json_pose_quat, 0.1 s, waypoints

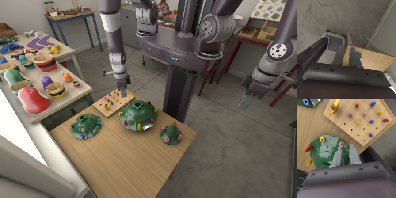R 352 -110 911, 0 0 -100, -66 -75 0, 22. L 171 416 1051, 0 -1 -100, 99 11 0, 22. Base. Camera 695 363 1429, -55 -46 -70, -65 76 1
{"right": {"position": [0.352, -0.110, 0.911], "rotation": [0.002, -0.936, 0.351, 0.003], "gripper": 0.022}, "left": {"position": [0.171, 0.416, 1.051], "rotation": [0.003, 0.668, 0.744, -0.006], "gripper": 0.022}, "base": [0.000, 0.000, 0.000]}

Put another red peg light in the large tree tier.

{"right": {"position": [0.381, -0.181, 0.884], "rotation": [0.002, -0.929, 0.370, -0.001]}, "left": {"rotation": [-0.003, 0.669, 0.744, -0.005]}}
